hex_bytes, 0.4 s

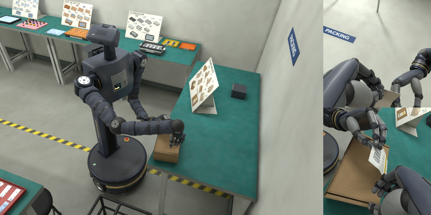R 108 1010 868, -17 97 -18, 38 23 89, 18, tips 15 31 124, 21 63 125, 4 63 125, -13 65 122, -27 66 109. L 86 984 983, 46 -5 -88, -57 75 -34, 0, tips 15 -43 123, 20 -52 125, 4 -54 124, -12 -51 121, -28 -52 109. Base. Camera 1956, 3 65 76, 100 -5 0

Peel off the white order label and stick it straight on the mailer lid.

7987FE81A8447AC748D0980080080080080080080080080080080080080080080085890981876078E85DFFF800800800800800800800800800800800800800800800800800800
